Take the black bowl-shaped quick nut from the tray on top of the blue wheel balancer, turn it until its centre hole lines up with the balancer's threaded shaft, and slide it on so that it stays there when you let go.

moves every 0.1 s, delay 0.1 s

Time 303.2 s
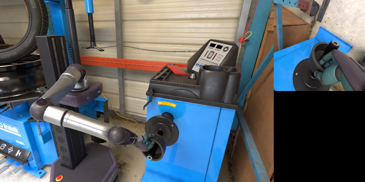C522 R520638423564503577525594475002t517540623i520560625m503553625r488557620l473561609e394586405

R500499502500500500500
hold
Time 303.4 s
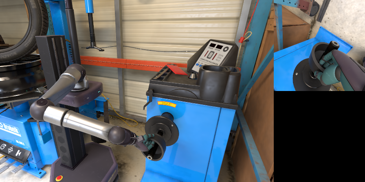C522 R520638423564503577525594475002t517540623i520560625m503553625r488557620l474560609e394586405

hold
hold
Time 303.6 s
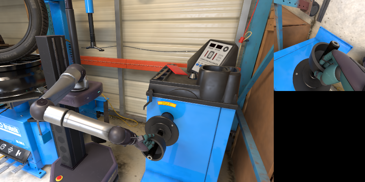C522 R520638424564504577525594475002t517540623i520560625m503553625r488557620l474560609e394586405

R499498501494503505500t499529485i500483493m501491496r500497499l500499500
R499498502488506510500t498510496i500494498m501497499r500499500
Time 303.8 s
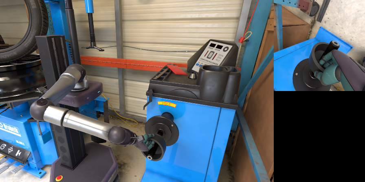C522 R521638423564506576524593473002t517540623i520560625m503553625r488557620l474560609e395584405

R499498503484508513500t500499500i500501500m500501500r500501500l500501500
R499498503484508514500t500497500i500503500m500504500r500503500l500503500
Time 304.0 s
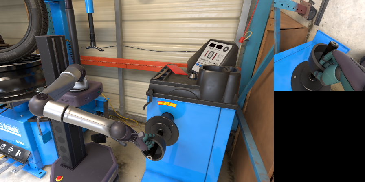C522 R521638424566514573517592466003t517539624i520560625m504553625r488557621l474561609e396579404

R498499500488505510500t499496500i500505500m499506500r500505500
R497499496t498489500i500511500m500513500r500511501l499506500
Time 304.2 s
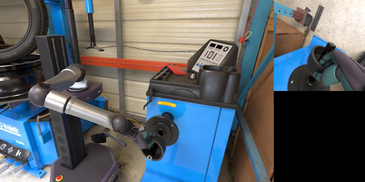C522 R521638424568526568509590457007t517536624i520562625m503556625r488559620l475564609e399567403

R493500489t498488500i500507500m500510500r500507501l499506500
R491499482t498492500i501501500m501507500l498507500
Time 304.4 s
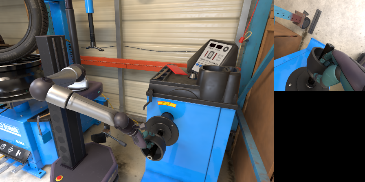C522 R520638422568530567506588454024t516528624i520570625m503565625r488567621l474569609e402560403

R489499476t499498500r499501500l498507500
R487498473t500494500i500504500m500507500r499507500l499511499e487507500
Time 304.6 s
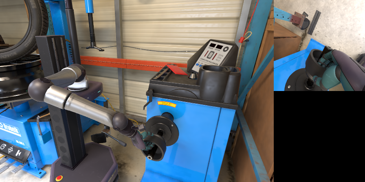C522 R518638418568531567506588454027t515526624i521568625m504567625r488567621l473573609e399562403

R481490476t500484500i500516500m500518500r500513501l500520499
R475480482i500516500r500514500l500512500
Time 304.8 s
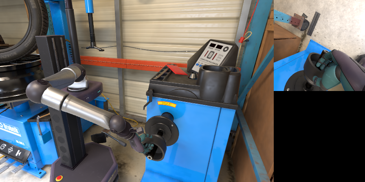C522 R516637413568531567506588454039t515520624i521574626m504574625r487573622l472583609e396562403

R470471491t500489500r500511500l500504500
R469465499m500503500
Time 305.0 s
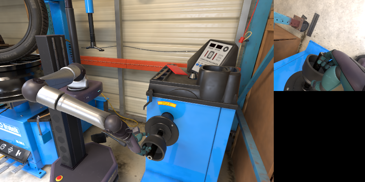C522 R510633411568531567505588454058t515511624i521584626m504584625r488582622l473587610e391560404

R469463505r500503500l500498500
R470464509500500500500l500498500
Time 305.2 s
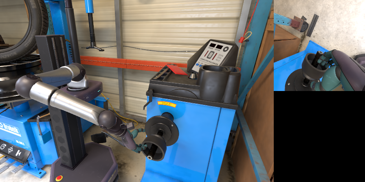C522 R506628411568531566505588454060t515509624i521584626m504585625r487584622l473584611e388558405

R475469509l499504498
R481475508l499505498
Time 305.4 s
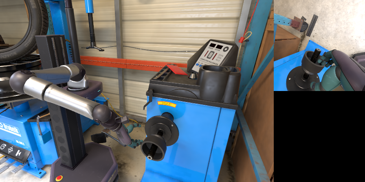C522 R500621413568531566505588453060t515509624i521584626m504585625r487585622l474581611e379551407

R489485505
hold
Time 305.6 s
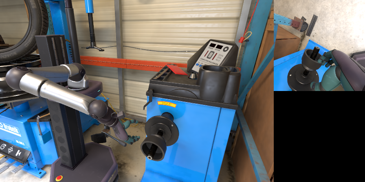C522 R498618414568531566505588453060t515509624i521584626m504585625r488585622l474583611e377549409

hold
hold
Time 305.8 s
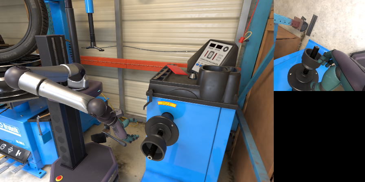C522 R497617414568531566505588454060t515509624i521584626m504585625r488585622l474583611e376549409

hold
hold
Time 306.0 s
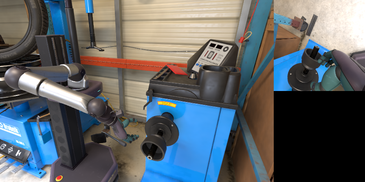C522 R497617414568531566505588454060t515509624i521584626m504585625r488585622l474583611e376549409

hold
hold
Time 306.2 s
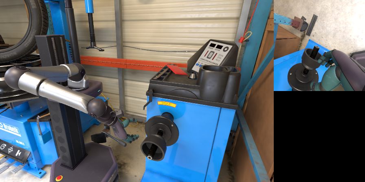C522 R498617414568531567505588454060t515509624i521584626m504585625r488585622l474583611e376549409

hold
hold
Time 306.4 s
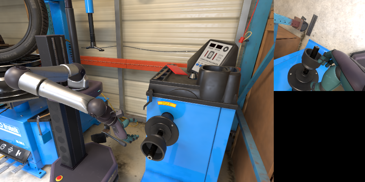C522 R498617414568531567505588454060t515509624i521584626m504585625r488585622l474583611e376549409

done
